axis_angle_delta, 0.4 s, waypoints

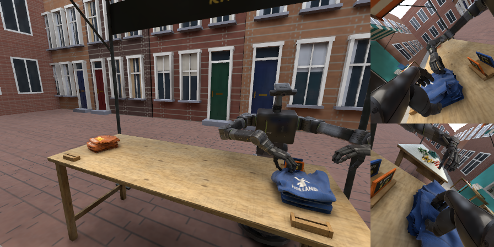R 582 21 88, 5 25 -97, 20 95 26, 36, tips 16 27 123, 21 76 125, 4 79 124, -12 79 121, -28 80 110. L 599 256 175, 2 -43 -90, -5 90 -43, 59, tips 15 -9 124, 21 -84 125, 4 -84 125, -12 -85 122, -28 -87 110. Base. Camera 1588 -155 545, -90 -38 -22, -39 92 0

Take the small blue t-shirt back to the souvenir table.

right position: 0.0 0.0 0.1; rotation: 0.90 -0.44 -0.01 0.1; gripper: 1.4; thumb: 0.0 1.2 -0.2; index: 0.0 -1.2 -0.2; middle: 0.0 -1.2 -0.1; ring: 0.0 -1.2 0.0; little: 0.0 -1.1 0.0
left position: 0.0 0.0 0.0; gripper: 6.0; thumb: 0.0 0.0 0.0; index: 0.0 0.0 0.0; middle: 0.0 0.0 0.0; ring: 0.0 0.0 0.0; little: 0.0 0.0 0.0
base: 0.0 0.0 0.0
